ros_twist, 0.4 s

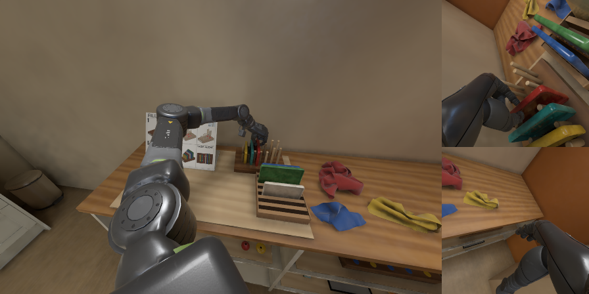R 502 -190 312, 0 0 -100, 100 0 0, 96, tips 15 -12 123, 21 106 124, 4 106 125, -13 107 122, -28 104 102. L 534 530 158, 20 19 -96, -78 63 -4, 4, tips 14 -34 124, 15 -61 126, 7 -45 63, -10 -43 56, -22 -42 51. Base. Head 60 36. Camera 45 77 613, 40 70 -59, 86 -51 -2

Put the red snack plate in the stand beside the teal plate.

right_twist: {linear: {x: 0.001, y: 0.001, z: 0.000}, angular: {x: 0.00, y: 0.00, z: 0.00}}
right_gripper: {position: 0.096}
right_thumb: {thumb_x: 0.000, thumb_y: 0.000, thumb_z: 0.000}
right_index: {index_x: 0.000, index_y: 0.000, index_z: 0.000}
right_middle: {middle_x: 0.000, middle_y: 0.000, middle_z: 0.000}
right_ring: {ring_x: 0.000, ring_y: 0.000, ring_z: 0.000}
right_little: {little_x: 0.000, little_y: 0.000, little_z: 0.000}
left_twist: {linear: {x: 0.001, y: 0.001, z: -0.001}, angular: {x: 0.00, y: 0.00, z: 0.00}}
left_gripper: {position: 0.010}
left_thumb: {thumb_x: -0.001, thumb_y: 0.010, thumb_z: 0.000}
left_index: {index_x: -0.001, index_y: -0.009, index_z: 0.000}
left_middle: {middle_x: 0.000, middle_y: -0.001, middle_z: 0.003}
left_ring: {ring_x: 0.001, ring_y: 0.001, ring_z: 0.003}
left_little: {little_x: 0.000, little_y: 0.000, little_z: 0.000}
cmd_vel: {linear: {x: 0.000, y: 0.000}, angular: {z: 0.000}}
head: {pan: 0.00, tilt: 0.00}
